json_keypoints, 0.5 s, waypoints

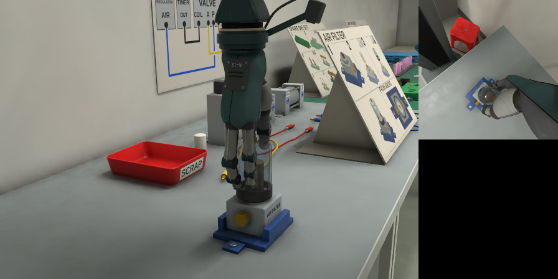R 339 73 125, 15 -58 -80, -17 78 -60, 56, tips 16 46 123, 23 116 120, 3 118 124. Camera -24 538 297, 69 -68 -27, -71 -70 -3
{"arm": {"points": [321.4, 143.4, 220.5, 345.4, 43.8, 147.4, 332.2, 103.0, 101.8], "thumb": [15.9, 46.1, 123.0], "index": [23.3, 116.1, 119.6], "middle": [3.4, 118.0, 123.5]}}

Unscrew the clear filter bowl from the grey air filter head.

{"arm": {"points": [289.2, 107.3, 221.7, 383.9, 89.9, 143.9, 336.1, 98.4, 107.5], "thumb": [17.1, 75.5, 106.0], "index": [20.7, 101.5, 125.4], "middle": [4.5, 101.0, 127.6]}}
